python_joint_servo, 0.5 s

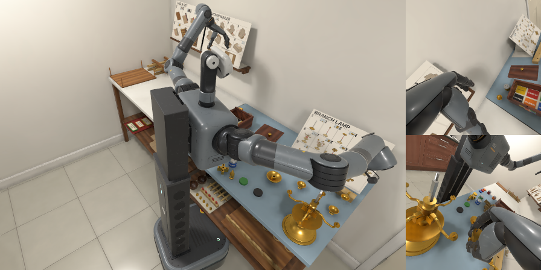R joints 90 92 -96 92 142 -91 -106, 462 -387 214, -3 -1 -100, -48 88 0, 9, tips 17 34 121, 25 58 123, 6 62 124, -14 42 56. L joints 2 88 53 94 97 -107 -4, 399 549 496, 1 0 -100, -98 20 -1, 96, tips 17 13 122, 29 -106 123, 6 -107 125, -18 -107 121. Torso joints 635. Base. Camera -329 -707 966, 36 68 -63, 90 -43 5
right.servo_j([1.571, 1.611, -1.670, 1.613, 2.480, -1.591, -1.854])
right.gripper.move(0.009)
right.move_thumb(0.017, 0.034, 0.121)
right.move_index(0.025, 0.058, 0.123)
right.move_middle(0.006, 0.062, 0.124)
right.move_ring(-0.014, 0.042, 0.056)
left.servo_j([0.033, 1.541, 0.919, 1.638, 1.688, -1.873, -0.069])
left.gripper.move(0.096)
left.move_thumb(0.017, 0.013, 0.122)
left.move_index(0.029, -0.106, 0.123)
left.move_middle(0.006, -0.107, 0.125)
left.move_ring(-0.018, -0.107, 0.121)
torso.move(0.635)
base.move(0.000, 0.000, 0.000)

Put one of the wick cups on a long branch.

right.servo_j([1.527, 1.714, -1.662, 1.657, 2.535, -1.571, -1.981])
right.gripper.move(0.000)
right.move_thumb(0.019, 0.055, 0.113)
right.move_index(0.024, 0.049, 0.119)
right.move_middle(0.006, 0.048, 0.117)
right.move_ring(-0.013, 0.042, 0.057)
left.servo_j([0.033, 1.539, 0.925, 1.645, 1.687, -1.877, -0.064])
base.move(0.000, 0.000, 0.002)
